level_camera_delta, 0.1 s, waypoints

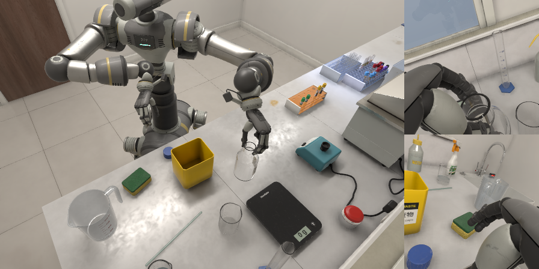R -185 712 740, 32 88 -34, -32 -24 -92, 64, tips 12 1 104, 20 78 106, 6 78 105, -9 34 56, -18 33 50. L 154 590 492, -24 90 -37, -68 11 72, 29, tips 13 -18 104, 20 -60 106, 7 -60 105, -8 -35 47, -18 -35 42. Camera 857, 1 74 68, 100 -2 0

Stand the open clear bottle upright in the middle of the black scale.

R499500501501500500501t500500500i500501500m500500500r500500500l500500500 L564544460500490501485t506458478i498524491m497522490r500501501l501501501
